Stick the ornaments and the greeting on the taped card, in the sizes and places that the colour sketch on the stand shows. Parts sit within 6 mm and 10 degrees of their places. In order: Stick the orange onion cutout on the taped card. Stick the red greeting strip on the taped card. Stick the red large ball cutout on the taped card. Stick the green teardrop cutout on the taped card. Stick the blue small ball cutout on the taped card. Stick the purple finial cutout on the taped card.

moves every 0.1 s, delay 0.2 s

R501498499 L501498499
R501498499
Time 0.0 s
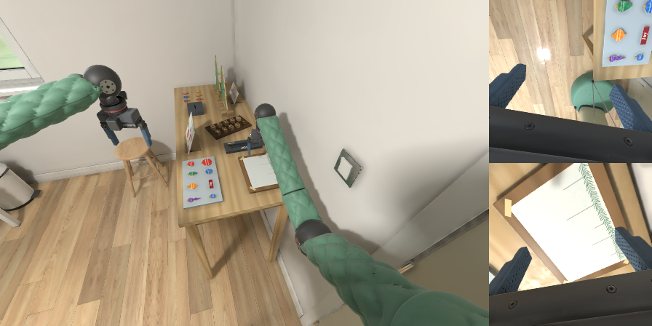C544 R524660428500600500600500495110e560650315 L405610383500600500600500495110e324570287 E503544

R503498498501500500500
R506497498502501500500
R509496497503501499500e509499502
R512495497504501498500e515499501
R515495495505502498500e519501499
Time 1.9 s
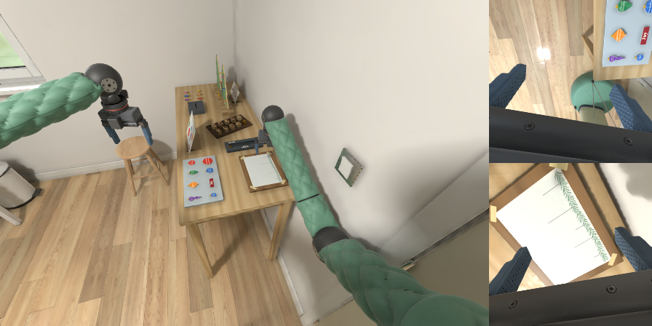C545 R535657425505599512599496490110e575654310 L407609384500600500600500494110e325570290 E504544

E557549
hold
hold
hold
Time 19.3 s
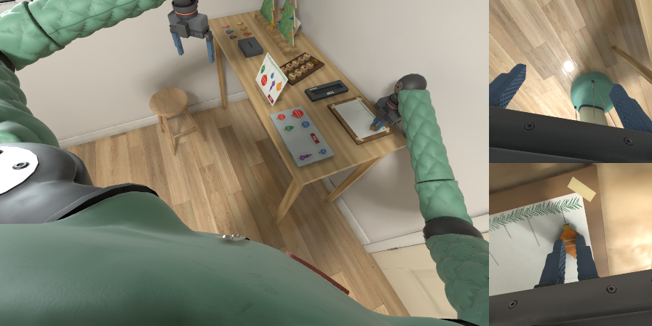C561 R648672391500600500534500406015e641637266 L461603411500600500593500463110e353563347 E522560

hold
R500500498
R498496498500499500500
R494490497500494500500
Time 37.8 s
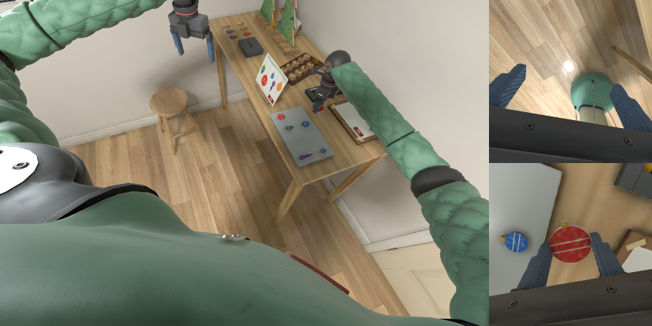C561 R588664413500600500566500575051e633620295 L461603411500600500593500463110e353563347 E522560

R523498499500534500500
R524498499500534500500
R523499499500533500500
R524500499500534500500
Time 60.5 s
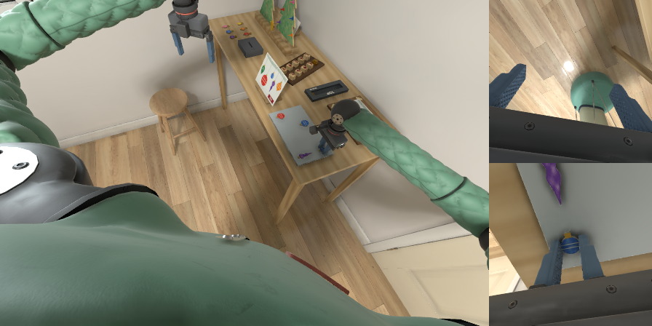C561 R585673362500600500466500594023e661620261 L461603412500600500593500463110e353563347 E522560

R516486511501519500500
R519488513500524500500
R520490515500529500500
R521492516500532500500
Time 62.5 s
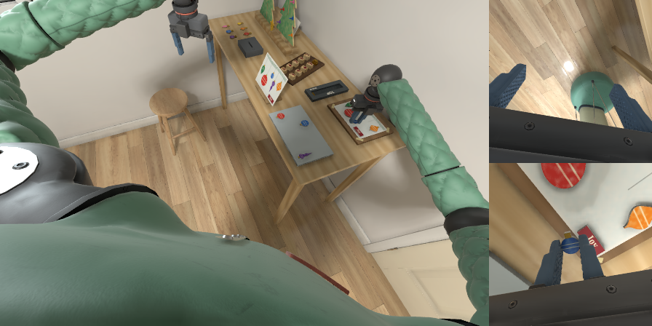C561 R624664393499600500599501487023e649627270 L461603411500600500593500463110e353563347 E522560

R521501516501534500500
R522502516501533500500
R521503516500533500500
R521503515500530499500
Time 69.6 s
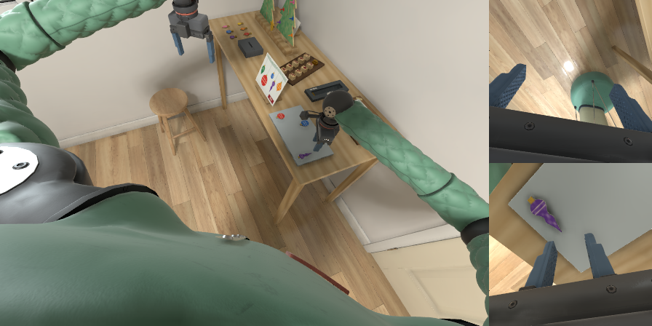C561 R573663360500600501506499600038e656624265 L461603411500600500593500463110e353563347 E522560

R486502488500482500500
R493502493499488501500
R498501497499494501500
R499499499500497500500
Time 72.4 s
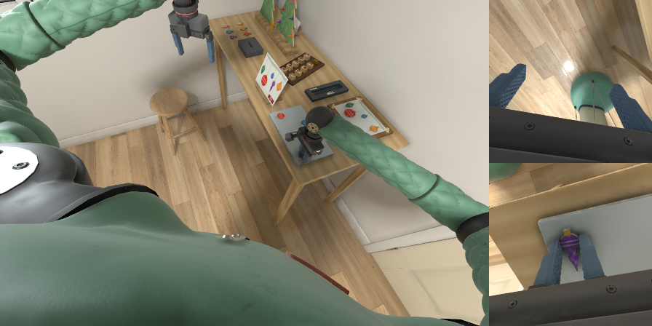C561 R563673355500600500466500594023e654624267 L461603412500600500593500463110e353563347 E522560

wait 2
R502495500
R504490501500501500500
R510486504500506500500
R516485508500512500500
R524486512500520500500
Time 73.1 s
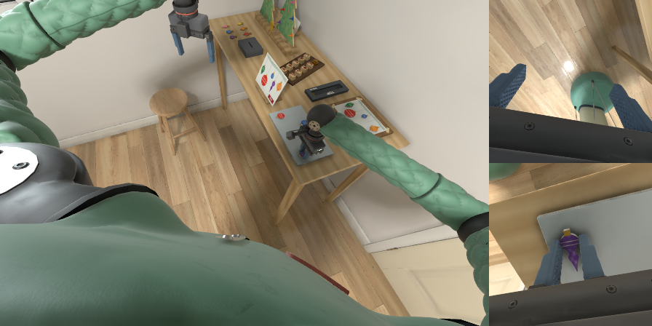C561 R564671355500600500467500594023e654624267 L461603411500600500593500463110e353563347 E522560

R528488514501526500500
R530491516501532500500
R530493516500535500500
R530494516500536500500
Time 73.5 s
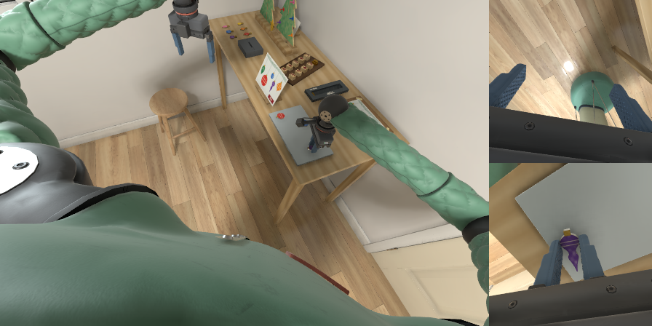C561 R574666361500600500497500600023e656623266 L461603411500600500593500463110e353563347 E522560

R531494516500536500500
R531495516500536500500
R531496516500536500500
R530497516501536499500
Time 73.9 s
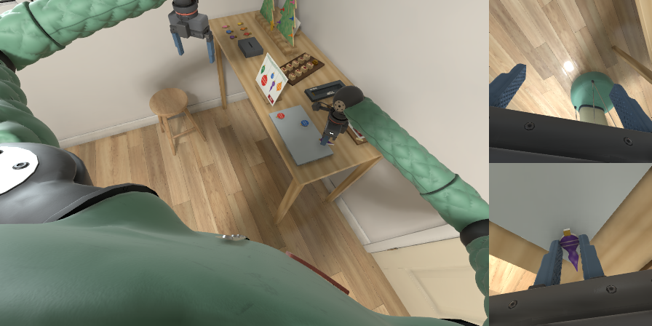C561 R586664368499600500547501588023e656625263 L461603411500600500593500463110e353563347 E522560

R530498516501537499500
R530498516500536500500e493504506
R530498516500536500500
R531498516500536500500
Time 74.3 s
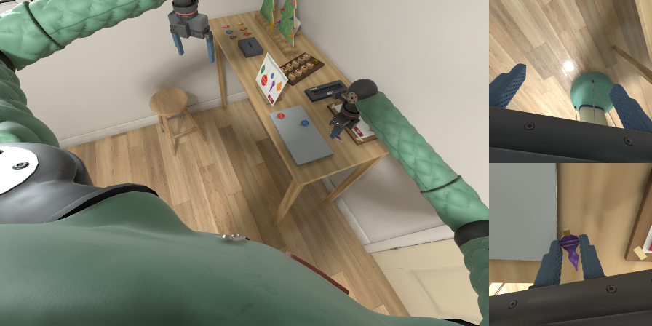C561 R598664375500600500585500553023e654627263 L461603411500600500593500463110e353563347 E522560

R531500516500537500500
R531499516501536499500
R530500516501536499500
R530501516500536500500
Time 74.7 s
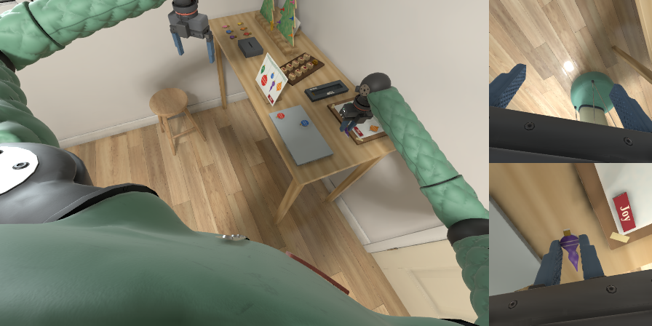C561 R611664383499600500600501503023e651629264 L461603411500600500593500463110e353563347 E522560

R530501516500536500500
R530501516500536500500
R530502515500536499500
R531503516500535499500
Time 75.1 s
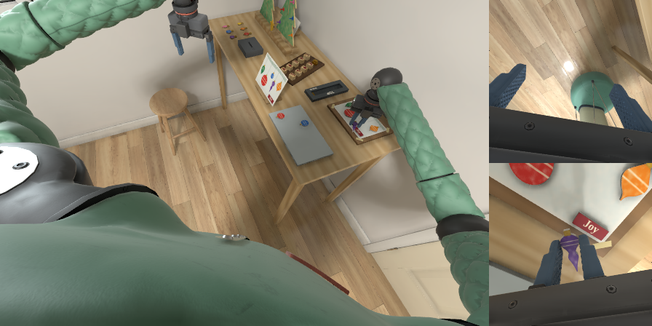C561 R623664390499600500588500453023e647632267 L461603411500600500593500463110e353563347 E522560

R529504515501532499500
R526505513501528500500e490497516
R520505510501524500500e491497515
R514504506500519500500
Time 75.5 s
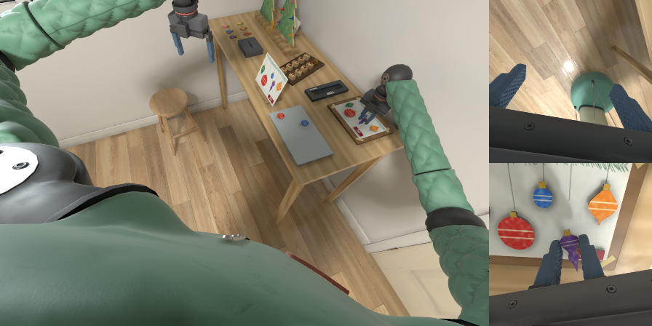C561 R635667396500600500557500418023e642633271 L461603411500600500593500463110e353563347 E522560

R507504502500513499500
hold
R500499500501502500500
hold
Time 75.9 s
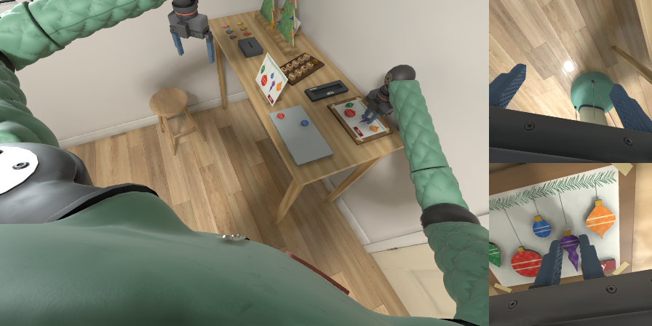C561 R640669399500600500535500406023e640633273 L461603411500600500593500463110e353563347 E522560

hold
R500503498
R500507498500501500500
R500508498
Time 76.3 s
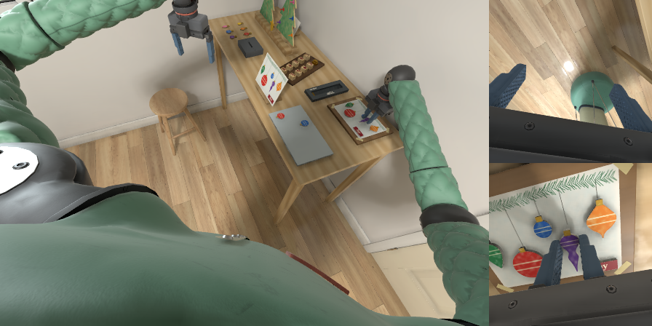C561 R640669399500600500534500406023e640634273 L461603411500600500593500463110e353563347 E522560

R500507498
R501505498
R501504499
hold
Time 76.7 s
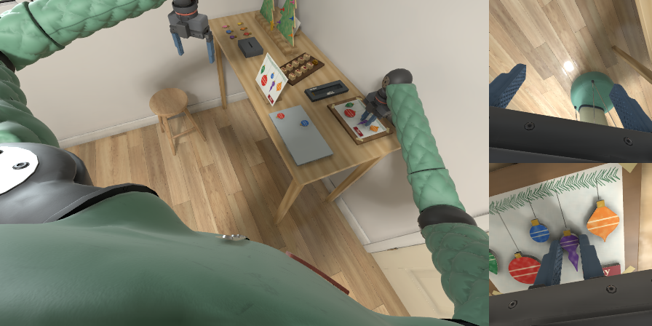C561 R640672399500600500533500406023e639635273 L461603411500600500593500463110e353563347 E522560

R500500499500500500510
R500500499500500500505
hold
hold
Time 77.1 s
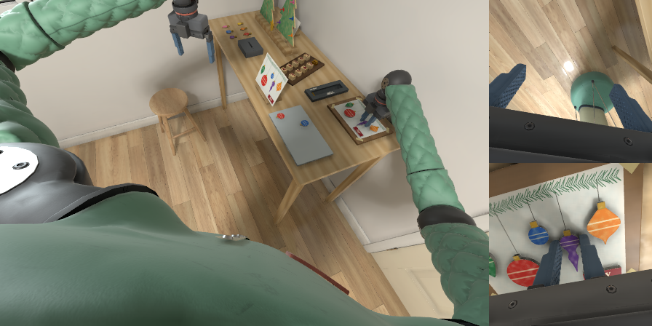C561 R640674399500600500533500406033e639635273 L461603411500600500593500463110e353563347 E522560

R500498499
R500495499
R500491499
R501492498
R501495498
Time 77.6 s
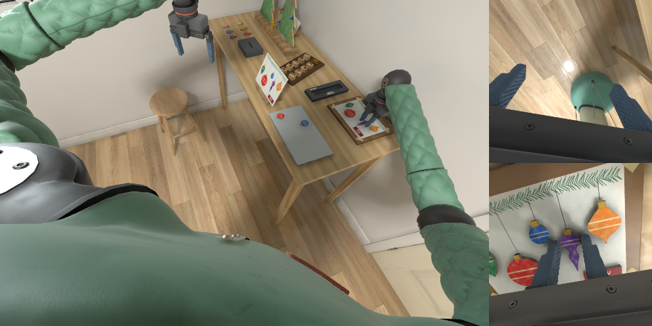C561 R640673399500600500533500406028e639635273 L461603411500600500593500463110e353563347 E522560

hold
R500498499500500500485
hold
hold
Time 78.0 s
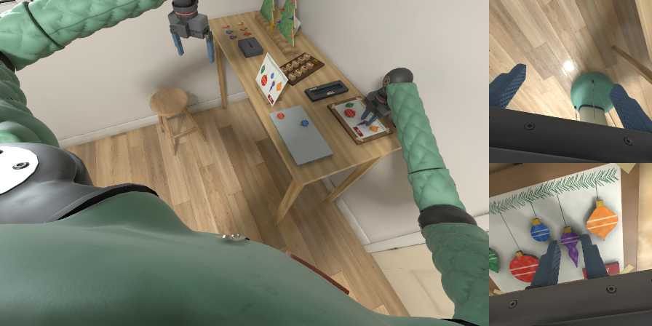C561 R640671399500600500533500406028e639634273 L461603411500600500593500463110e353563347 E522560

hold
hold
R501501499
R501503499
R500505498
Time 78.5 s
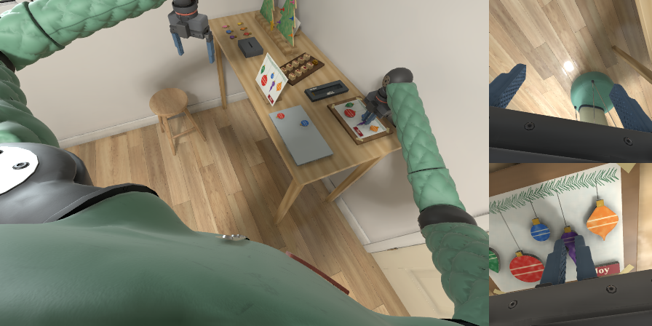C561 R640671399500600500534500406013e639634273 L461603411500600500593500463110e353563347 E522560

R500504498
R500505498
hold
hold
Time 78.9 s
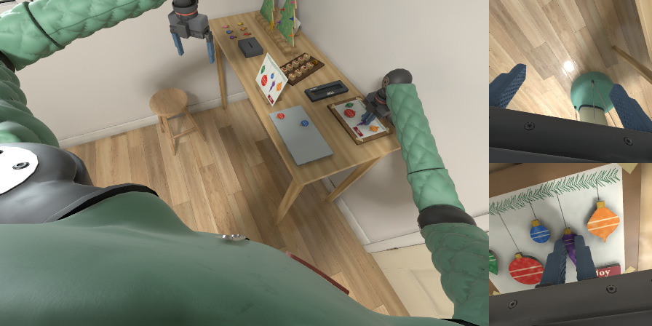C561 R640672400500600500533500406013e639635273 L461603411500600500593500463110e353563347 E522560

R500498498
R499490498
R496475499
R493461499500500500540
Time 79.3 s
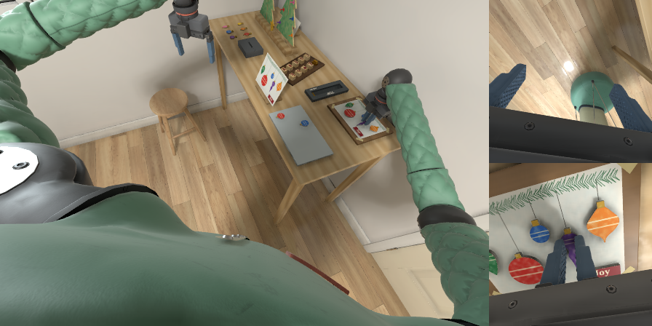C561 R640672399500600500533500406013e639635273 L461603412500600500593500463110e353563347 E522560

R489452498500500500540e503487514
R485449498500500500540e504484515
R482447499500500501540e513474516
R480449500500500501540e522464515
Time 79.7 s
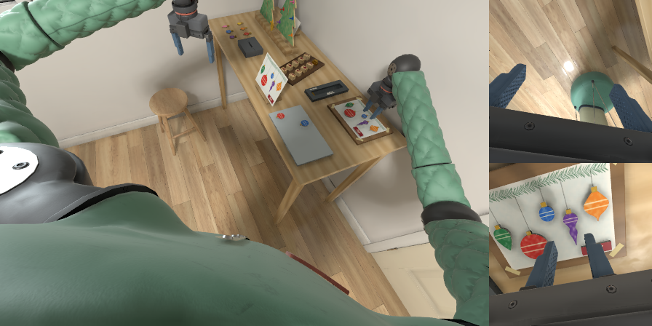C561 R637656399501600500534500406047e640632275 L461603411500600500593500463110e353563347 E522560

R484454499500500500534e526460514
R486461499e522462513
R491468499e518466511
R496479498e513473508
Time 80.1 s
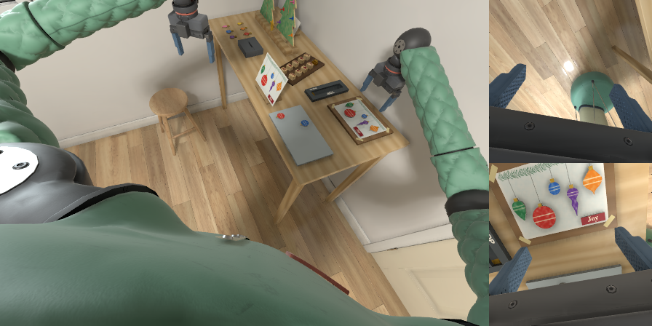C561 R629637399501600500534500406110e649620279 L461603411500600500593500463110e353563347 E522560

R499489498e506484506
hold
hold
hold
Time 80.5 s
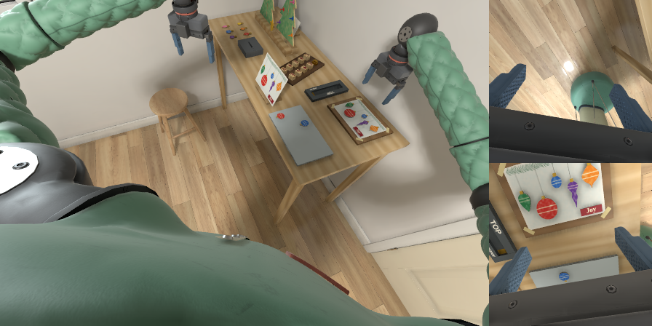C561 R627630399500600500534500406110e656609280 L461603411500600500593500463110e353563347 E522560

hold
hold
hold
hold
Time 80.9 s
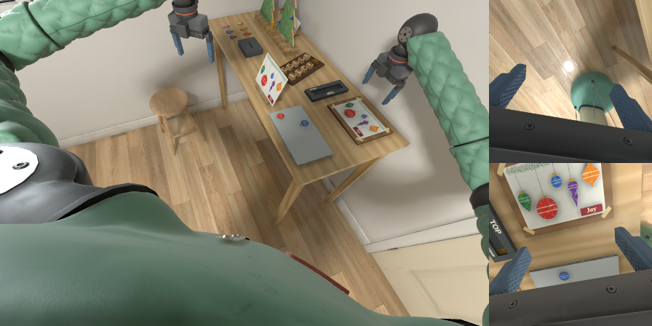C561 R627630399500600500534500406110e656609280 L461603411500600500593500463110e353563347 E522560

hold
hold
hold
hold
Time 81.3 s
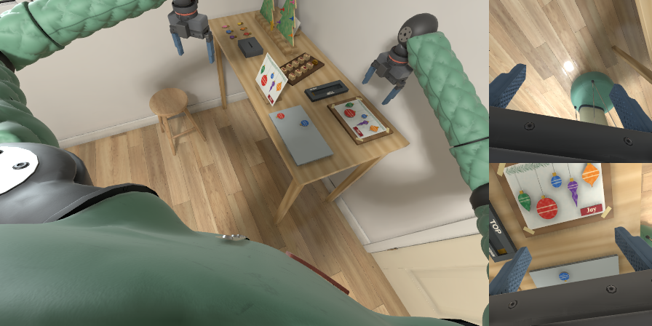C561 R627630399500600500534500406110e656609280 L461603411500600500593500463110e353563347 E522560

done
